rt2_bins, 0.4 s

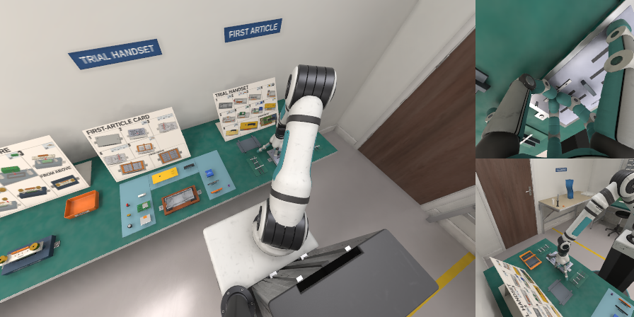R 465 -317 14, -2 -5 -100, -99 13 2, 2, tips 0 -8 133, 105 -35 135, 6 8 134, -7 7 133, -109 -36 133. Base. Camera 8 155 817, 52 -24 -82, -41 -91 0

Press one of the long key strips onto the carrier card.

0 128 128 128 128 128 128 246 128 125 129 128 128 128 130 130 129 126 129 128 128 128 128 128 128 128
